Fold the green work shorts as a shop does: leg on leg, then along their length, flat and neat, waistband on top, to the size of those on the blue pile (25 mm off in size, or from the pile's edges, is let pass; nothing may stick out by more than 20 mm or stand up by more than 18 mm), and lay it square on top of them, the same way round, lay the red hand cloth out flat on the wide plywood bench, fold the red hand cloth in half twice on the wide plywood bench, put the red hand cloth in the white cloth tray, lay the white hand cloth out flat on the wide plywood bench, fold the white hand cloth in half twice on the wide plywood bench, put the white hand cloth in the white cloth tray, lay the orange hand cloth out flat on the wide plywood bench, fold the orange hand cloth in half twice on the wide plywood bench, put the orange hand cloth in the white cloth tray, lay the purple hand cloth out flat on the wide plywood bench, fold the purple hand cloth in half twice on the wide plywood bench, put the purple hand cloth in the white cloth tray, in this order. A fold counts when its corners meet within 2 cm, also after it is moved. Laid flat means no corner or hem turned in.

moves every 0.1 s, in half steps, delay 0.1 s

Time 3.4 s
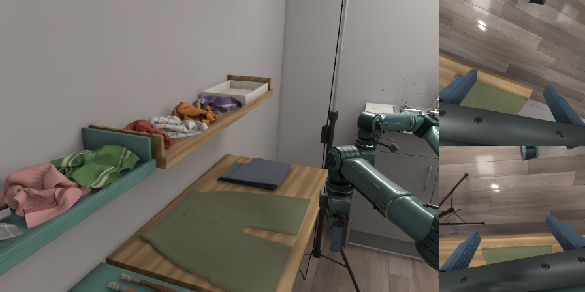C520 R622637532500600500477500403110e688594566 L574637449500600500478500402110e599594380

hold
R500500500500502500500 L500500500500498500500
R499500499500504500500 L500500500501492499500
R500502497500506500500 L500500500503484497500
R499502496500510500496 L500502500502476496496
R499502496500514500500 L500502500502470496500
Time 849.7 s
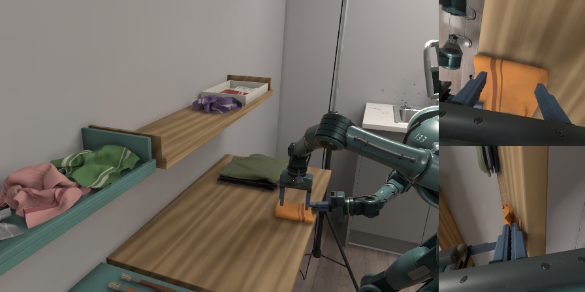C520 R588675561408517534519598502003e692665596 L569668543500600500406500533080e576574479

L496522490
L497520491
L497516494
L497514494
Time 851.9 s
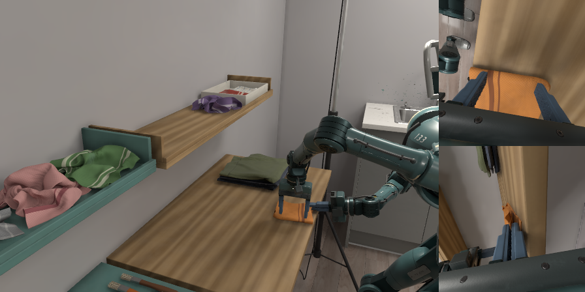C520 R588675561408517534519598502003e692665596 L568672539500600500406500533078e575576478

L502476526500504500492
L504478543500504500500
L505480555500504500494
L504486557500504500500
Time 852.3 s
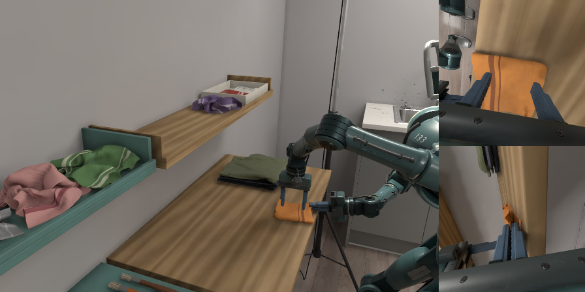C520 R588675561408517534519598502003e692665596 L568667546500600500406501535062e577575481

L504492554500504500494
L504498548500506500500
L504502543500504500494
L502506537500504500500
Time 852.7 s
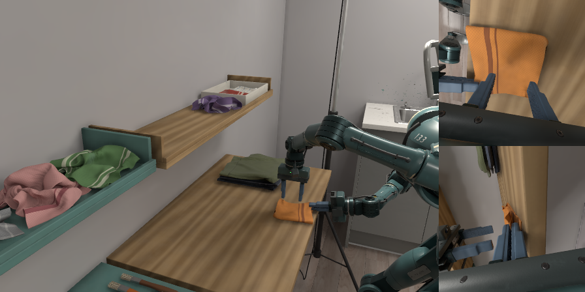C520 R588675561408517534519598502003e692665596 L569666558501600499408501539050e580579490

L500508533
L503508524501502501500
L502506514
L500504506
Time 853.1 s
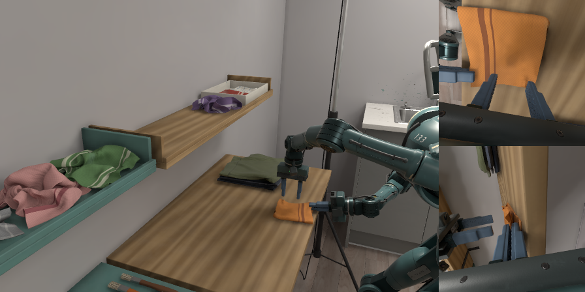C520 R588675561408517534519598502003e692665596 L570667564500600500409500540048e583583496

L499502501
hold
hold
L501504501
L503508503500502500500
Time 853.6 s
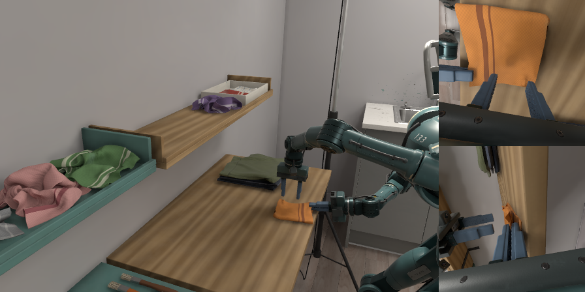C520 R588675561408517534519598502003e692665596 L570668564500600500409500540048e583583497

L503516503
L501522504
L501524504
L501522501
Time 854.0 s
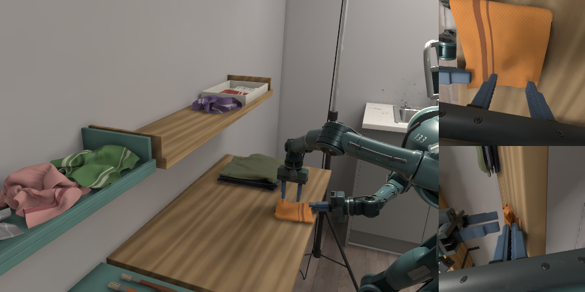C520 R588675561408517534519598502003e692665596 L570672565500600500409500541048e583585498

L499518501
L497516500
L497514500
L497512503
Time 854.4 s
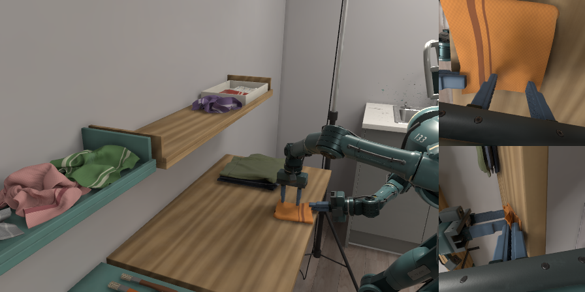C520 R588675561408517534519598502003e692665596 L570676565500600500409500541048e584588499

L497508503
hold
L500502500
L500502500500500500497
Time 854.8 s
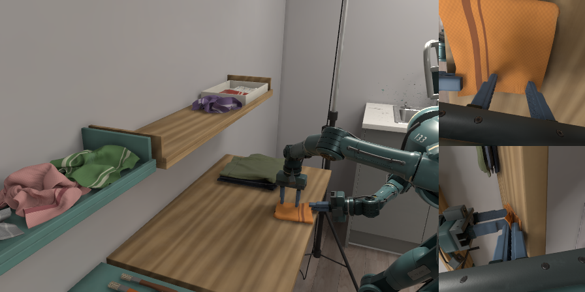C520 R588675561408517534519598502003e692665596 L569677566500600500409500541048e584590500

hold
hold
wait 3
R500498500499500499510
R500496500499500499506
